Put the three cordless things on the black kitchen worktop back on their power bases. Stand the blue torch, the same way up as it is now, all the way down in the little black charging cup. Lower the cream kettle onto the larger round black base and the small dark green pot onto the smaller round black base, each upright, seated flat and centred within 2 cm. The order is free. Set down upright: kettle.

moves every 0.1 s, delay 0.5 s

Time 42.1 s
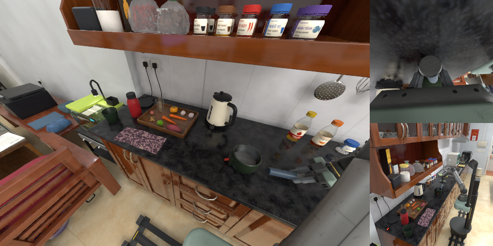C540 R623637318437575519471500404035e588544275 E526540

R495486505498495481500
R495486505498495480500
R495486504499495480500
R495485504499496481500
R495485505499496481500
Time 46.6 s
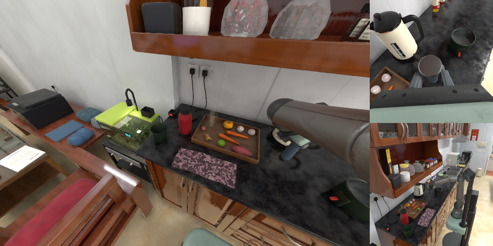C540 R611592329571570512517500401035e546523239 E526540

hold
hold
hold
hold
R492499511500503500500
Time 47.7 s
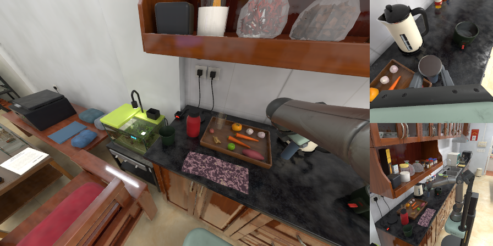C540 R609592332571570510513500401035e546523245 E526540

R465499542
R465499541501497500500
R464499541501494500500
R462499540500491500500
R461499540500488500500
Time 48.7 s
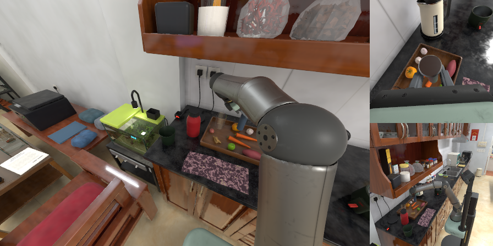C540 R571591377571570506509500400035e539537286 E526540

R461500533501476501500
R461500532500476500500
R461500531501477500500
R461501531501477500500
R461501531500476500500
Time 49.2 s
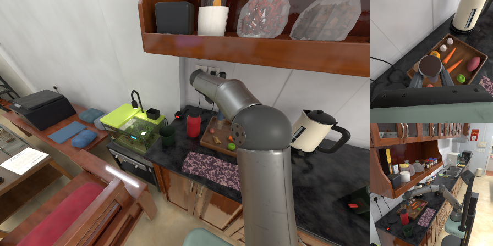C540 R549591399565570532544500410035e534543293 E526540

R461504531500476500500
R461506530501476501500
R461510530501476501500
R462513530501477500500
R462516530501477500500
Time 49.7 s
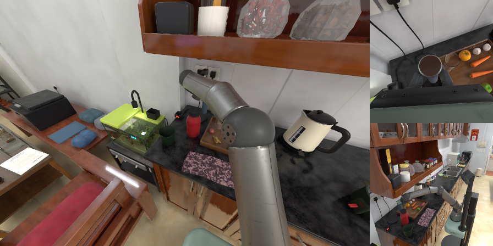C540 R527591416544570556579500438035e531548299 E526540

R462519529501477500500
R466525526501481501500
R471530522501487501500
R479527516500493500500
R486521509500497500500
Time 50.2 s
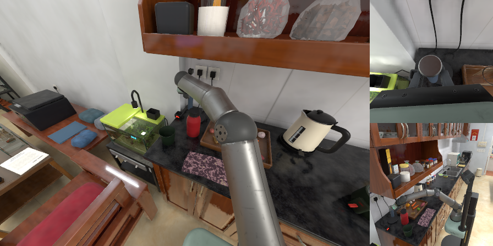C540 R505597433515570570598500478035e530560310 E526540

R494511504
R499503501
hold
hold
hold
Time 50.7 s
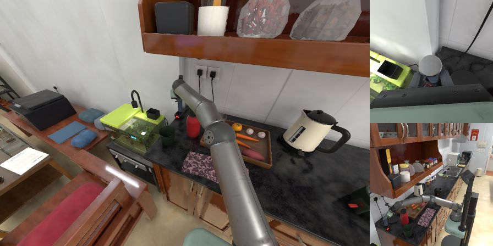C540 R489611445496570572600501504035e526577319 E526540

hold
R500502502501500499500
R500505503
R500505502
R500504501
R500504500
R500505500
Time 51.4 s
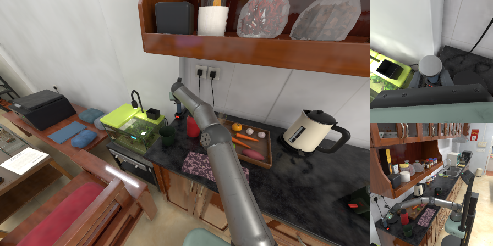C540 R488613446496569572600501504035e525578320 E526540

R501505500
R500507500
R500507499
R500507499e504500502
R500507500
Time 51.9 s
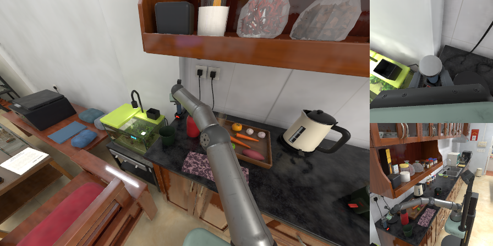C540 R488616446497569573600500504035e525579320 E526540

R500508500
hold
hold
hold
R500502500500500499537
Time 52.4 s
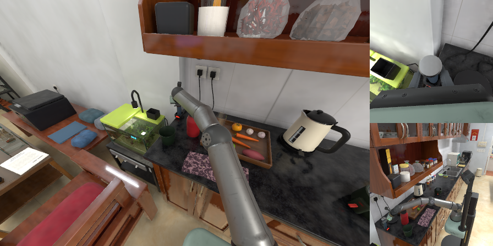C540 R488620446497569572600500504035e526579321 E526540

hold
hold
hold
R500494496
R501485488
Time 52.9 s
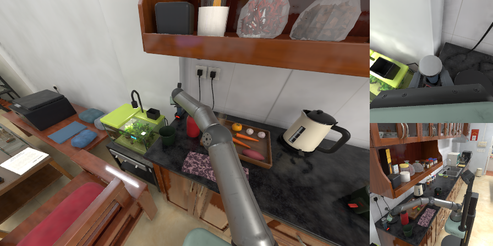C540 R488621446497569573600500504037e526579321 E526540

R504476479500501500484
R507471473499502501500
R515472469499506501500
R528476467498512500500
R537478467498515500500
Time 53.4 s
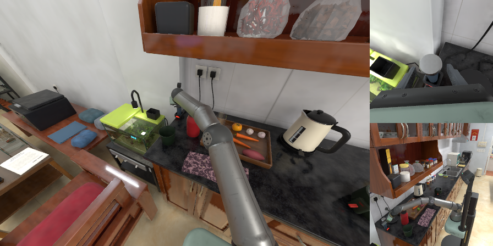C540 R488618444497569573600500504072e527575319 E526540

R540480467498517500500
R541481466497518500500
R541483466497518500500e510476473
R543486466498518500500e510479474
R544489467498518501500
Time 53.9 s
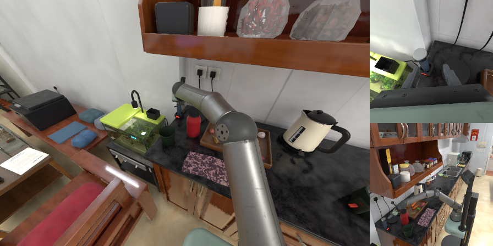C540 R500604427508570571599501488056e533552303 E526540

R545493467498518501500
R547496468498519500500
R547500469498519500500
R547505470499519501500
R548507470499519501500
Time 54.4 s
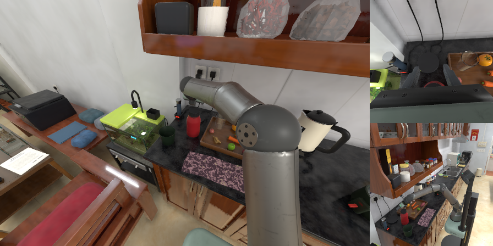C540 R523595408530572563590501456056e537539288 E526540

R547509471499518501500
R547511472499518501500
R547510472499518500500
R547510472499518500500
R547510471499519501500
